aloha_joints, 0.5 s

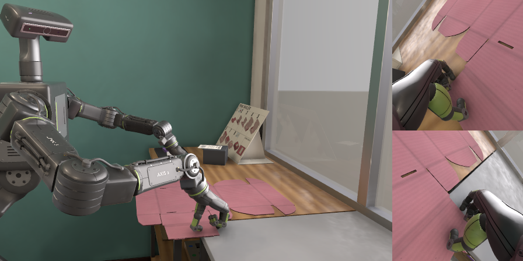R joints 58 54 -69 99 54 -59 31, 526 -251 -1, -8 -3 -100, 96 26 -9, 27, tips 17 18 107, 16 76 108, 6 44 74, -10 40 67, -21 39 59. L joints 59 53 -71 98 54 -59 33, 528 242 -1, -9 3 -100, -96 26 9, 27, tips 17 -18 107, 16 -77 107, 6 -44 74, -10 -40 66, -21 -39 59. Torso joints 351. Base. Camera 303 -1099 444, 20 96 -17, 98 -20 2
[1.034, 0.927, -1.244, 1.716, 0.944, -1.026, 0.577, 0.28, 0.017, -0.018, 0.107, 0.016, -0.077, 0.107, 0.006, -0.044, 0.074, -0.010, -0.040, 0.066, -0.021, -0.039, 0.059, 1.004, 0.944, -1.207, 1.719, 0.949, -1.025, 0.545, 0.29, 0.017, 0.018, 0.107, 0.016, 0.076, 0.108, 0.006, 0.044, 0.074, -0.010, 0.040, 0.067, -0.021, 0.039, 0.059, 0.351, 0.000, 0.000, 0.000]

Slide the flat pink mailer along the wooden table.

[1.138, 0.795, -1.217, 1.633, 1.125, -1.063, 0.284, 0.49, 0.017, -0.004, 0.124, 0.015, -0.091, 0.126, 0.006, -0.044, 0.074, -0.010, -0.040, 0.067, -0.021, -0.039, 0.059, 0.944, 1.050, -1.154, 2.072, 0.798, -1.016, 0.743, 0.28, 0.017, 0.018, 0.107, 0.015, 0.076, 0.108, 0.006, 0.044, 0.074, -0.010, 0.040, 0.067, -0.021, 0.039, 0.060, 0.351, 0.000, 0.000, 0.000]
